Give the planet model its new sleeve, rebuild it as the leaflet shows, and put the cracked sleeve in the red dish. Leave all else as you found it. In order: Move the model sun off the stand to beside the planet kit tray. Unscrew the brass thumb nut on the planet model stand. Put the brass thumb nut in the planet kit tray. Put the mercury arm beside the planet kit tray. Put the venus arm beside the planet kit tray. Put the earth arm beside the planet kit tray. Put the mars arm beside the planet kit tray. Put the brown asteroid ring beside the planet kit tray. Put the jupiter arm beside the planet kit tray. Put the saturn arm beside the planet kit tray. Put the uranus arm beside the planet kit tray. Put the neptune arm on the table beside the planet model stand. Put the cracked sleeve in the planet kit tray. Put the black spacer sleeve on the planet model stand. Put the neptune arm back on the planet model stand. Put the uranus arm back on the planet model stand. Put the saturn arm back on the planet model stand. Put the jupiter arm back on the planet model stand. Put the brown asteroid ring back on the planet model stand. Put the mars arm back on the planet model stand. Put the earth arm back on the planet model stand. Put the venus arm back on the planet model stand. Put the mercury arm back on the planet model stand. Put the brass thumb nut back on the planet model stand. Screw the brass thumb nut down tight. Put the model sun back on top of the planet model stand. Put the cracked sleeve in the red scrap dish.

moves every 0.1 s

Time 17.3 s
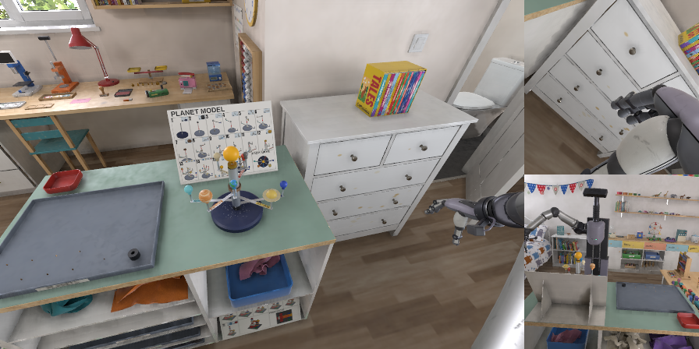C541 R621631341500600500486500599081t513490603i518589604m503590605r489590602e580545280 E492541

R499499499
hold
Ri501500500r500491501
Rm501500500r500464495
Ri502500500m502500500r502446473
Rr502455456
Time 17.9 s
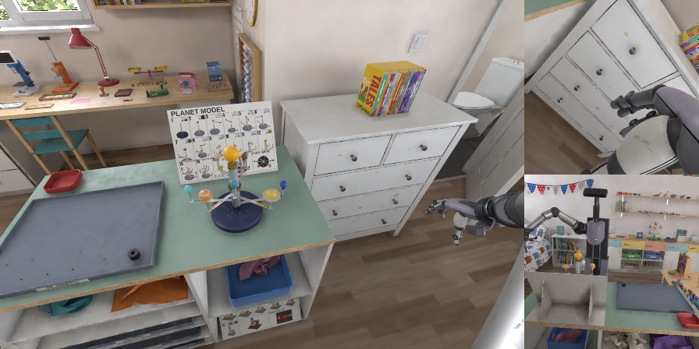C541 R621631340500600500486500599081t513490603i519589604m504590605r489556598e580545280 E492541

Rr502477459
hold
Rr500500493
Rr500500497
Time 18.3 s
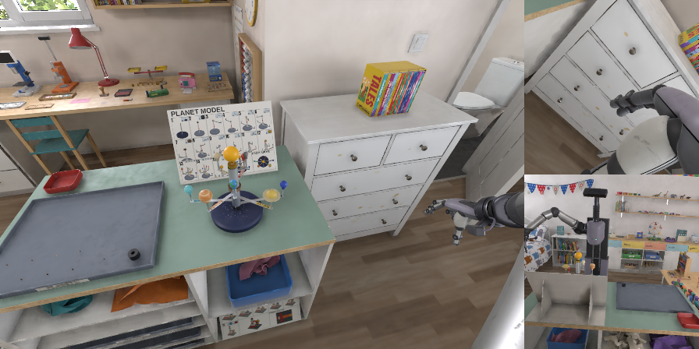C541 R621631340500600500486500599081t513489603i520589604m505590605r491534557e580545280 E492541

R499499500
R497501502501500500500
R493503506502501501500
R489507511503502502500
R485509515504503503500e505506500
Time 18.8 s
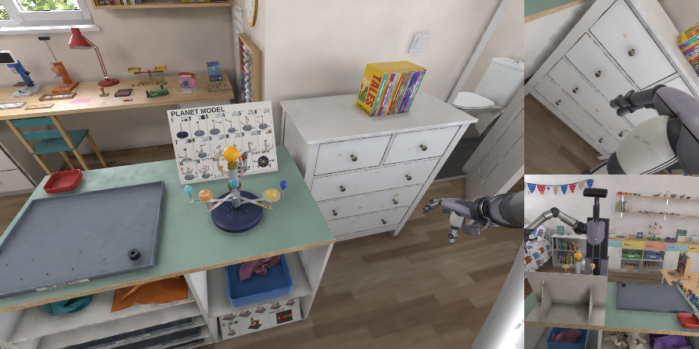C541 R620633343499600502487498599081t513489603i520589604m505590605r491533556e580546280 E492541

R480511520505504505500e507508499
R476511524506505506500e509510499
R472512528507506507500e509512500
R468511530507507508500e510513500
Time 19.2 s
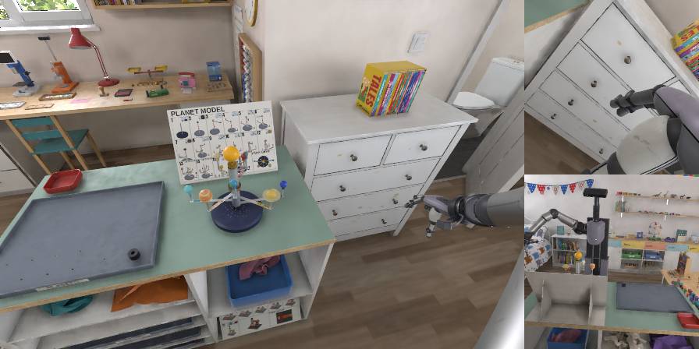C541 R611637351492599509493491599081t513489603i520589604m505590605r491533556e583549280 E492541

R465509532508509509500e510514500
R463505533508511510500e512515498
R463504531507512510500e513516496
R465502528505513510500e516519494
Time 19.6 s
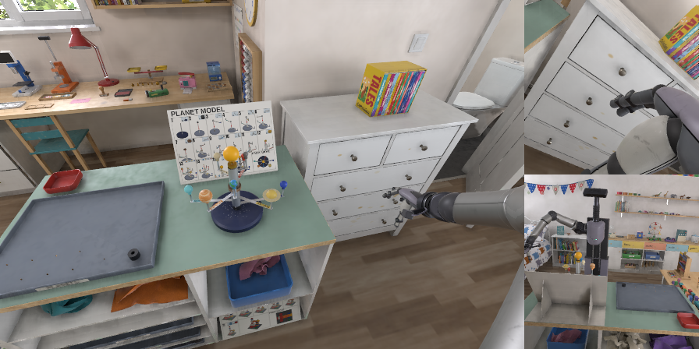C541 R598640363482597519507482598081t513489603i520589604m505590605r491533556e586554280 E492541

R468499524504514510500
R470494521503515510500
R474487518501515510500
R478480514499516510500e516519488
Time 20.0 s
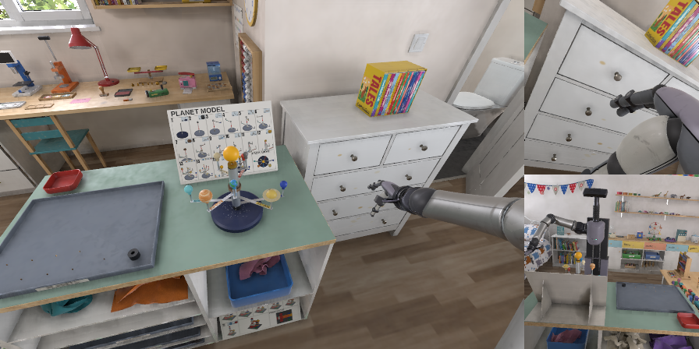C541 R587639372475593526527481594081t513489603i520589604m505590605r491533556e592561277 E492541

R482473510498515510500e517520486
R486467505497513509500e518521483
R487461500496507505500e514516485
R484456495495500499500e511513487
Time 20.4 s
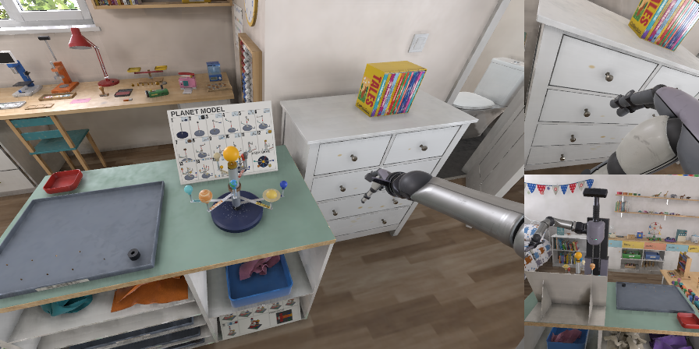C541 R582628375469591527544488589081t513489603i520589604m505590605r491533556e598567271 E492541

R483451491494495495500e509511488
R486448485494492493500e508509489
R492447480494491492500e507507490
R497446474494490492500e507506489
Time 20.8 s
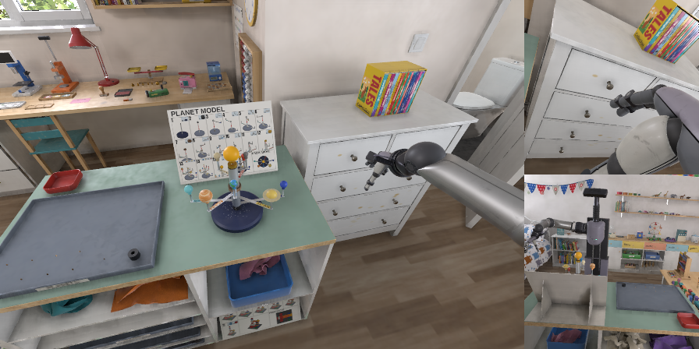C541 R577611370474595518536492593081t513489603i520589604m505590605r491533556e601571267 E492541

R502447470494489491500e507505487
R506448466495489491500e507504486
R508451464495489491500e506504488
R510455462496490492500e506504488
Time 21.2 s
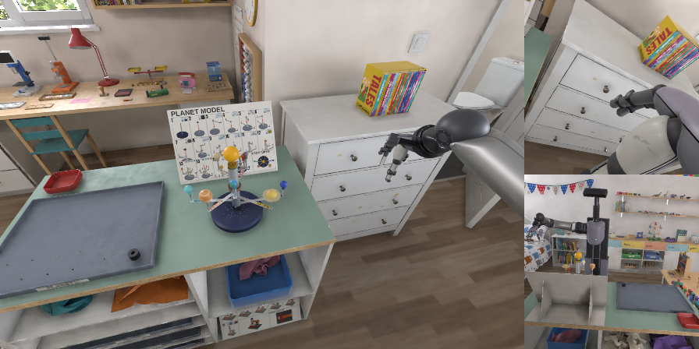C541 R580592358483598509523495597081t513489603i520589604m505590605r491533556e604573262 E492541

R512459462496491492500e505503488
R513463462496491492500e505502488
R512467463496492493500e504502490
R511472466497493493500e504503491
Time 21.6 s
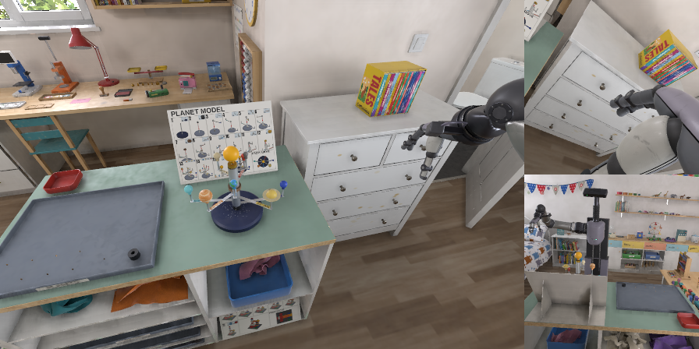C541 R585579344492600504512497599081t513489603i520589604m505590605r491533556e606574258 E492541

R509477470497494494500
R508481474498495495500
R506485479498496496500
R505490485499497497500
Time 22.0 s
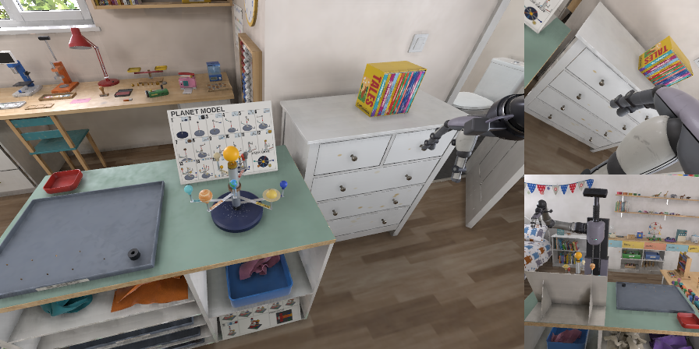C541 R589572334498600501505499600081t513489603i520589604m505590605r491533556e607574255 E492541

R503494491
R501497496499499499500
hold
hold
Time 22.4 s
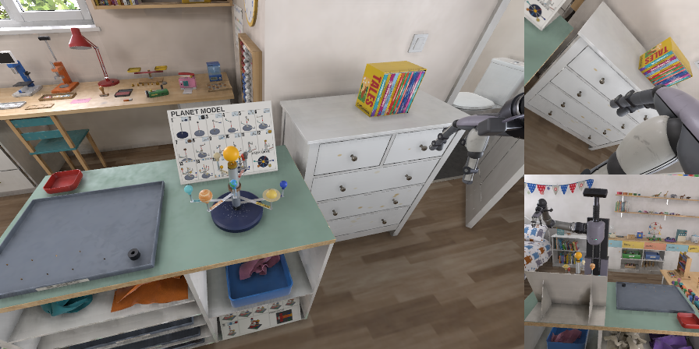C541 R590570332500600500503500600081t513489603i520589604m505590605r491533556e607574255 E492541

R498499500
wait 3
R498499500
hold
R498499499
hold
hold
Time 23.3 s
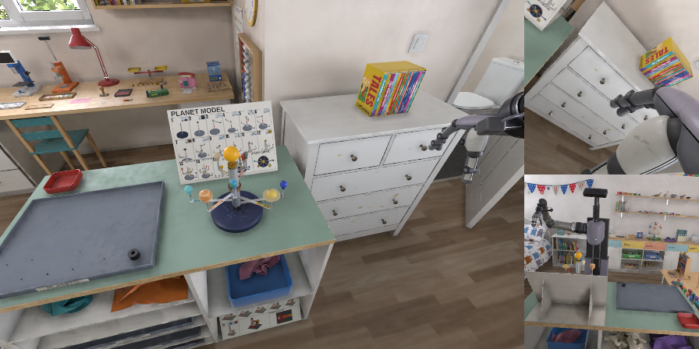C541 R589570332500600500503500600081t513489603i520589604m505590605r491533556e607574255 E492541

hold
hold
B504505504
B511513511
R496499502 B519522519
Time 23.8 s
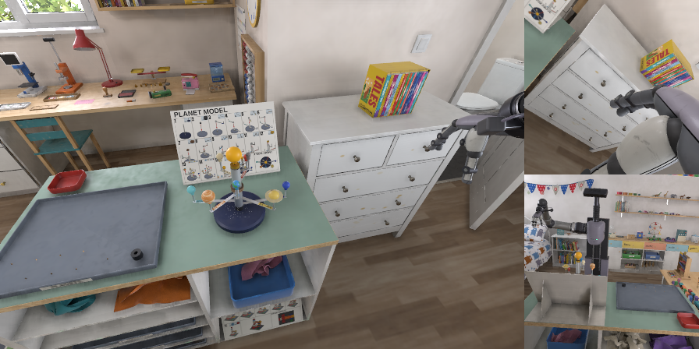C541 R589570332499600500503500600081t513489603i520589604m505590605r491533556e605574256 E492541

B526531526
B531539532
B535544537
B539548540
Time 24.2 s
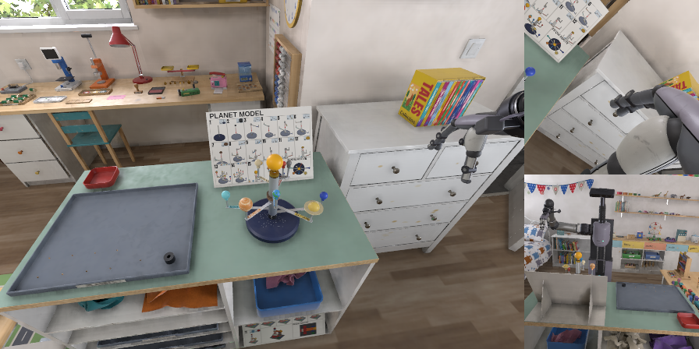C541 R589570332500600500503500600081t513489603i520589604m505590605r491533556e606574255 E492541

B541551542
B540552543
B539550542
B537546539
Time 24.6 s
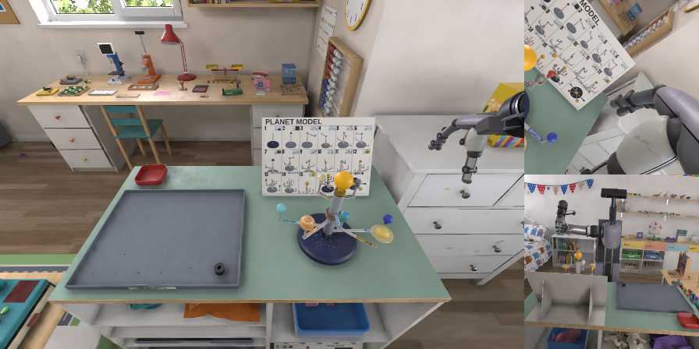C541 R589570332500600500503500600081t513489603i520589604m505590605r491533556e607574254 E492541

B533540534
B527534529
B521526522
B515517515
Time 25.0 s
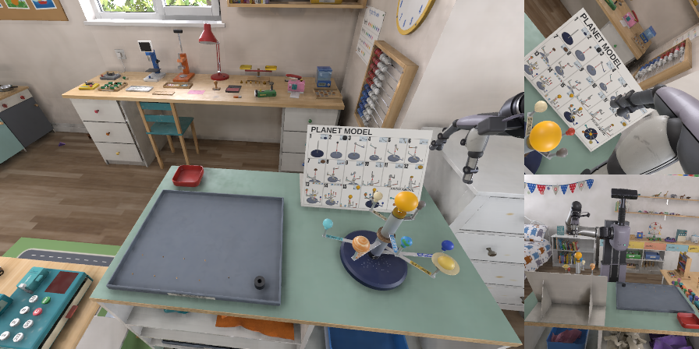C541 R590570332500600499503501600081t513489603i520589604m505590605r491533556e608574254 E492541

B507508507
hold
hold
hold
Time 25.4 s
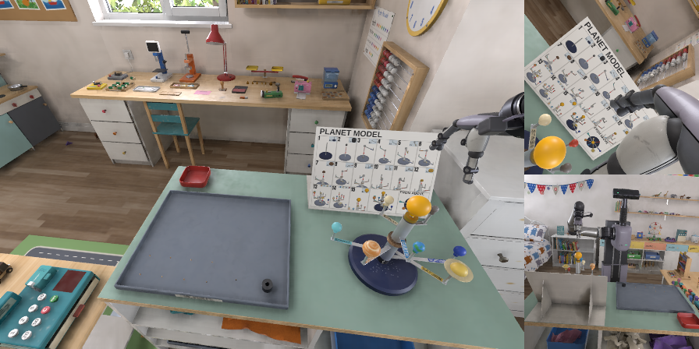C541 R590570332500600500503500600081t513489603i520589604m505590605r491533556e606574255 E492541

hold
hold
hold
hold
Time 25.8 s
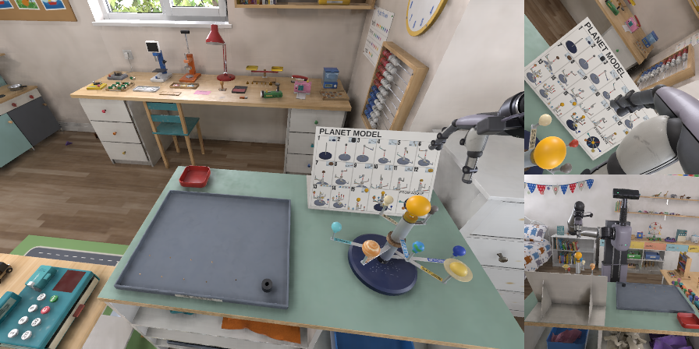C541 R589570332500600500503500600081t513489603i520589604m505590605r491533556e607574255 E492541

hold
R499503500e500504500
R498511500e500511500
R499518500e500519500
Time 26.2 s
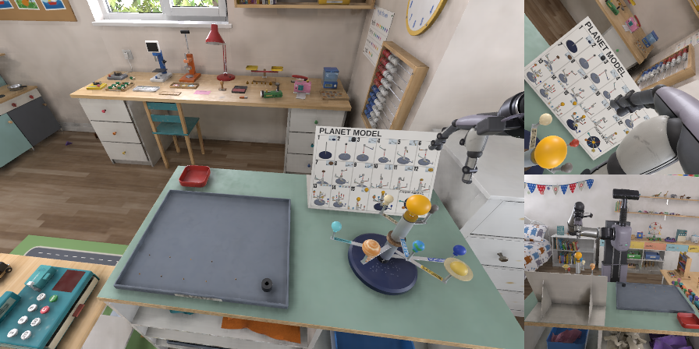C541 R589570332500600500503500600081t513489603i520589604m505590605r491533556e607574255 E492541

R499520500e500522500
R499515500e500517500
hold
hold
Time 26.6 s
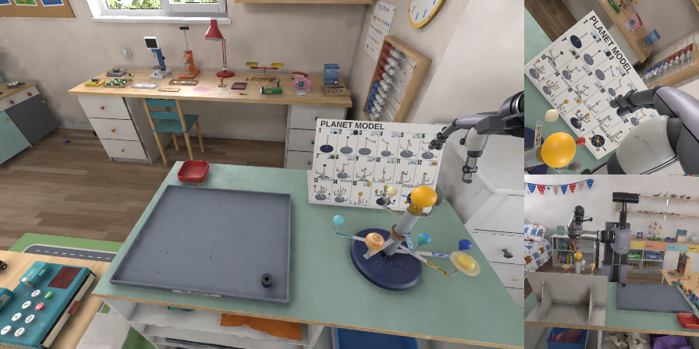C541 R589570332500600500503500600081t513489603i520589604m505590605r491533556e607574255 E492541

hold
R499500499
hold
hold
R499509501t500506501i500492501m500493500
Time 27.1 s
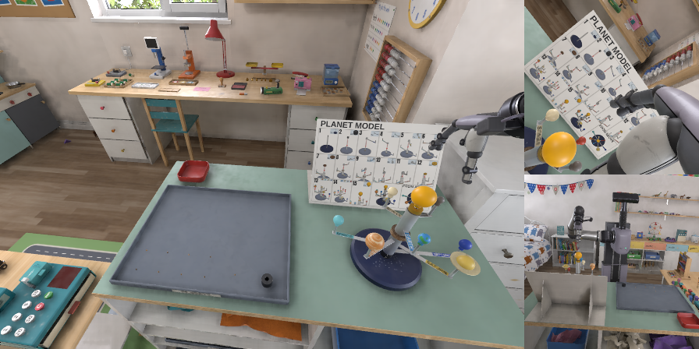C541 R589570332500600500503500600081t513490603i520589604m505590605r491533556e607574255 E492541

R500519503t500512501m500488500
R501528504t500508501
R501530504t500505500i500495500m500495500
R501530504t500506501m500498500
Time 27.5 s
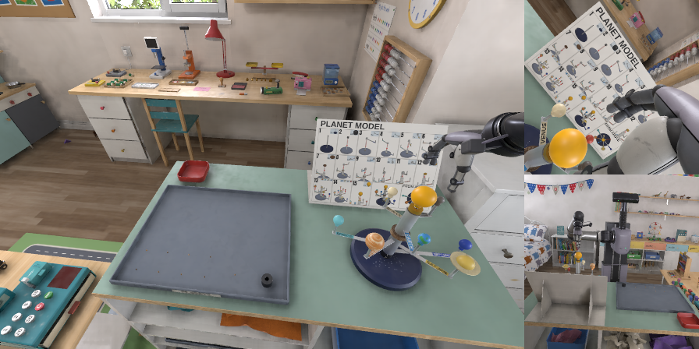C541 R590580333500600500503500600067t513499605i520579605m505578605r491533556e608577251 E492541

R500530503t501522500i500488501m500490499r500501498
R500528503t500506500i500498500m500497500r500501500
R500526502t501517498i500492500m500491499r500500498
R500522502t499489499i500505499m500505500r500500501
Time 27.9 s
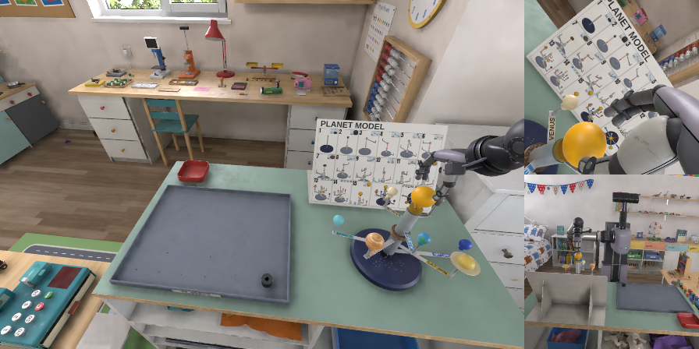C541 R590590335500600500503500600045t513514605i520572606m505571605r491534554e609579248 E492541

R499519501
R499518500
R499516499i500502500
R499510499
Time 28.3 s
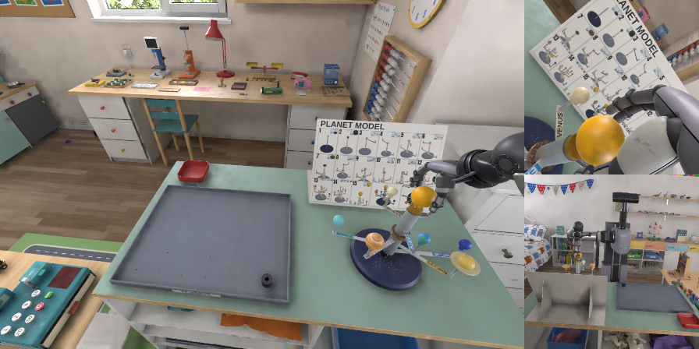C541 R590597335500600500503500600063t512502604i520577605m505577605r491534555e609580245 E492541

hold
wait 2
Rt500505500i500496500m500496500
Rt500506500i500495500m500495500
Ri500495500m500495500
